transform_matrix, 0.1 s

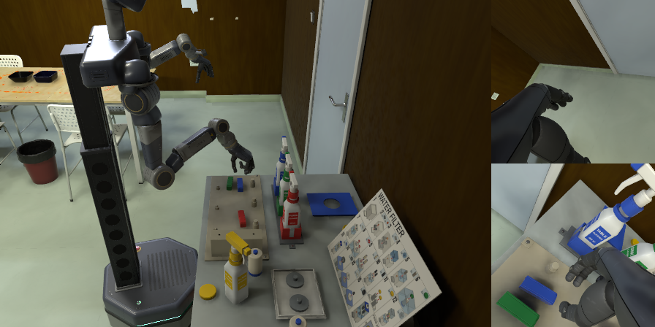R 446 -119 107, -12 3 -99, 97 -21 -12, 30, tips 15 25 124, 24 69 125, 7 69 125, -10 40 66, -22 39 59. L 412 500 313, 0 0 -100, -79 -62 0, 96, tips 15 12 123, 21 -106 124, 4 -106 125, -13 -107 122, -28 -104 102. Base. Camera 104 -1419 986, 23 82 -53, 96 -27 0
right matrix: 0.211 0.970 -0.119 0.446 0.977 -0.209 0.027 -0.119 0.001 -0.122 -0.993 0.107; gripper: 0.030; thumb: 0.015 0.025 0.124; index: 0.024 0.069 0.125; middle: 0.007 0.069 0.125; ring: -0.010 0.040 0.066; little: -0.022 0.039 0.059
left matrix: 0.618 -0.786 -0.002 0.412 -0.786 -0.618 -0.001 0.500 -0.001 0.002 -1.000 0.313; gripper: 0.096; thumb: 0.015 0.012 0.123; index: 0.021 -0.106 0.124; middle: 0.004 -0.106 0.125; ring: -0.013 -0.107 0.122; little: -0.028 -0.104 0.102
base: 0.000 0.000 0.000

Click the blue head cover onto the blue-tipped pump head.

right matrix: 0.212 0.970 -0.115 0.444 0.977 -0.210 0.028 -0.115 0.003 -0.118 -0.993 0.071; gripper: 0.029; little: -0.021 0.039 0.059
left matrix: 0.618 -0.786 -0.001 0.412 -0.786 -0.618 0.001 0.500 -0.001 0.000 -1.000 0.313
